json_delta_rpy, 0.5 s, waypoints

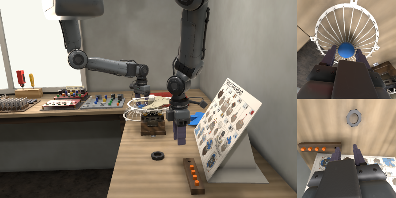R 251 -360 88, 0 0 -100, 34 94 0, 41. L 402 197 60, 0 0 -100, 23 -97 0, 64. Base. Camera -263 -1033 473, 48 84 -26, 86 -51 -4

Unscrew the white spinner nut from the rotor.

{"left": {"position": {"x": -5.4, "y": -12.4, "z": 36.8}, "rotation": {"roll": 0.3, "pitch": -0.9, "yaw": -0.2}, "grip": 0.25}, "base": {"forward": -0.1, "left": 0.0, "turn_left": 0.0}}
